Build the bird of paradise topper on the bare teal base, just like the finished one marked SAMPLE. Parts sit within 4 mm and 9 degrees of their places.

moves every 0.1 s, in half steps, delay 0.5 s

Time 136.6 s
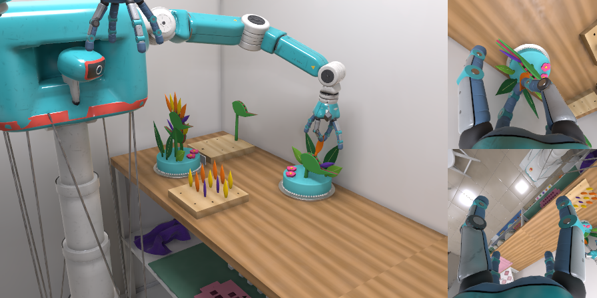C521 R453537478501600500583499555126t500427623i572500623m500572623r428500623e390516462 L582632597497600507416501445000t500506622i575500622m500495622r425500622e524553626

L497496501
hold
hold
hold
L499498502t500492495m500511493
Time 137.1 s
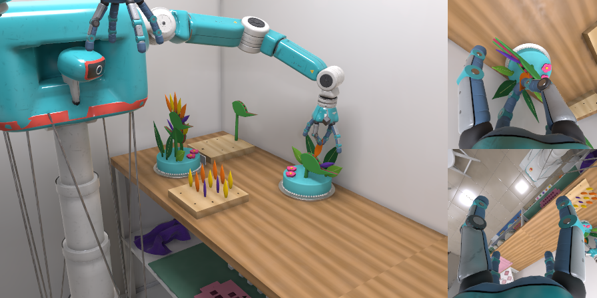C521 R453537478501600500583499555126t500427623i572500623m500572623r428500623e390516462 L581636598497600506416501445000t500506622i575500622m500495622r425500622e524555626

L499500502t500500499m500501500
Lt500502500m500499500
Lt500503500m500498500
L500496500t500503500m500496500
L500492500t500508500i506500497m500490500r494500497
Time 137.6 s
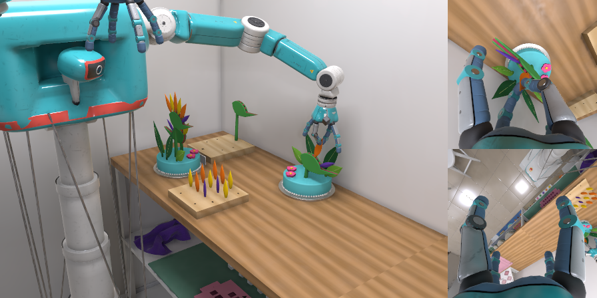C521 R453537478501600500583499555126t500427623i572500623m500572623r428500623e390516462 L581636598497600506416501446000t500506622i575500622m500495623r425500622e524554626

L502474495t500509501i513500493m500489500r487500493
L502456490502500501500t500506501i514500492r486500492
L485454489i513500491r487500491
L459464493504500502500t500501500i509500493r491500493
L429490496507500503500i507500495r493500495
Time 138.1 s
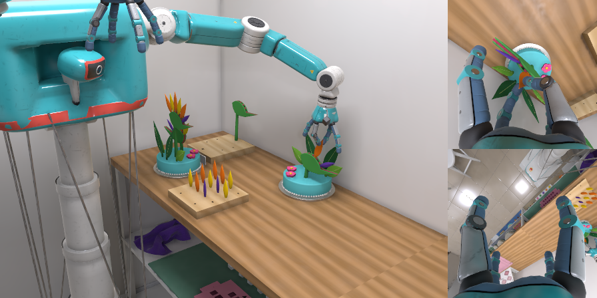C521 R453537478501600500583499555126t500427623i572500623m500572623r428500623e390516462 L581636598497600506416501445006t500511622i575500622m500492623r425500622e524555626

L408518495508500506500
L400530494508500506500i502500498r497500498
L398532493508500506500
L398530493508500506500
L397530495507500508500i503500497
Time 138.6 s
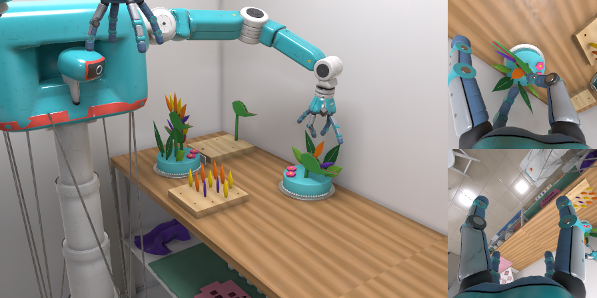C521 R453537478501600500583499555126t500427623i572500623m500572623r428500623e390516462 L576627595496600509416502446023t500518623i592500611m500482623r408500611e524548629

L397532495507500508500i503500497
L398532493508500506500
L398532493508500506500
L396532492508500506500
L395532494508500506500
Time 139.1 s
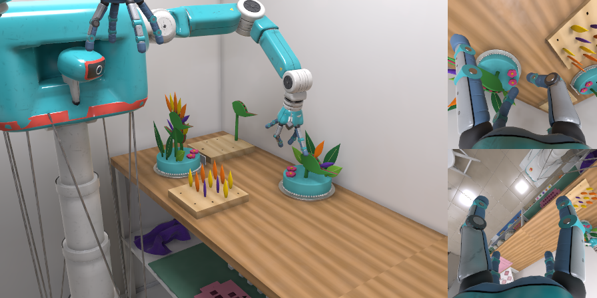C521 R453537478501600500583499555126t500427623i572500623m500572623r428500623e390516462 L548636594491598517416502446023t500518623i593500612m500482623r404500608e521542634

L397532495508500506500
L398532493508500506500
L398532493507500508500
L398532493507500508500
L404534494508500506500
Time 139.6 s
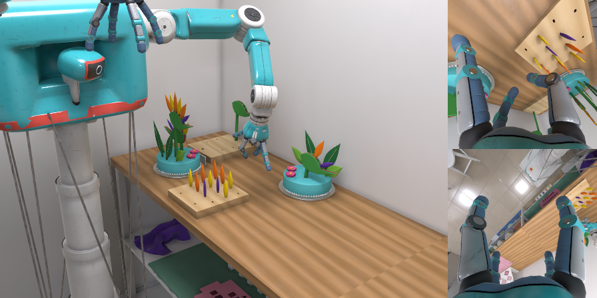C521 R453537478501600500583499555126t500427623i572500623m500572623r428500623e390516462 L520645592485596524416501446023t500518623i593500612m500482623r404500608e521547635

L432538495
L463540499504500502500
L486526502
L496508500
hold
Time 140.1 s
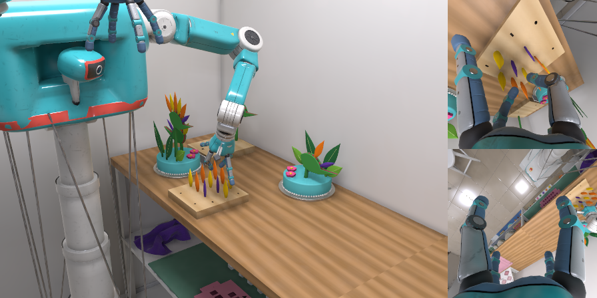C521 R453537478501600500583499555126t500427623i572500623m500572623r428500623e390516462 L492655590479593531416499446023t500518623i593500612m500482623r404500608e519564633

hold
hold
hold
hold
L501516503497500501500t500495500m500505500
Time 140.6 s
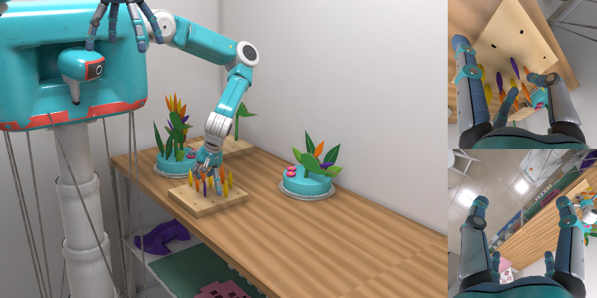C521 R453537478501600500583499555126t500427623i572500623m500572623r428500623e390516462 L485662590478592533416500446023t500518623i593500612m500482623r404500608e516575630

L501532503
L499532502497498501500
L499522502t500495500m500505500
L499512502498500499500m500505500
Lt500495500m500505500
Lt500495500m500505500
Lt500495500m500505500
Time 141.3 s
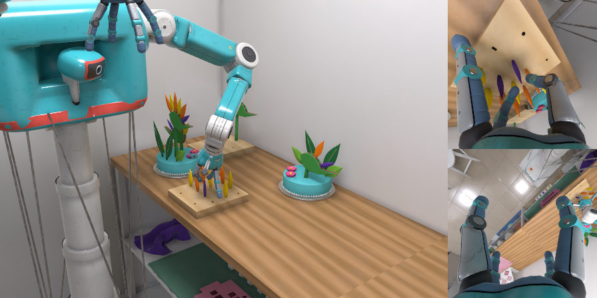C521 R452537478501600500583499555126t500427623i572500623m500572623r428500623e390516462 L485665590478592532416499446017t500515623i593500612m500484623r404500608e515577630

Lt500495500m500506500
Lt500499500m500502499
Lt500494496i503500498m500511493r501500501
L500496500t500487491i499500500m500520486r504500503
L500484500t500484488i497500502m500524482r507500505
